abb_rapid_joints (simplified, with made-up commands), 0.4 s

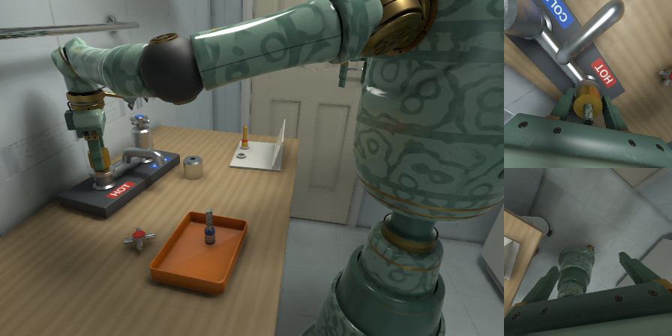R joints 93 54 -88 117 -127 111 -153, 414 -232 203, 0 0 -100, 0 -100 0, 110. L joints 51 67 -43 62 108 -106 -83, 439 604 101, -1 0 -100, -96 27 1, 50. Torso joints 393. Base. Camera -266 698 409, 72 -53 -45, -58 -81 3
T_ROB_R: MoveAbsJ [92.5,53.5,-87.8,116.7,-126.9,111.0,-153.0], v10, fine, tool0;
T_ROB_R: g_MoveTo 110.0;
T_ROB_L: MoveAbsJ [50.7,67.3,-43.4,62.4,107.6,-106.1,-83.0], v10, fine, tool0;
T_ROB_L: g_MoveTo 49.8;
Set_torso [392.8];
Set_base [0.0,0.0,0.0];

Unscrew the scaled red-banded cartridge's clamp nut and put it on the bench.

T_ROB_R: MoveAbsJ [92.6,53.6,-87.8,116.7,-126.8,111.1,-153.0], v10, fine, tool0;
T_ROB_L: MoveAbsJ [50.8,67.6,-43.8,62.8,107.7,-105.5,-89.1], v10, fine, tool0;
T_ROB_L: g_MoveTo 30.7;
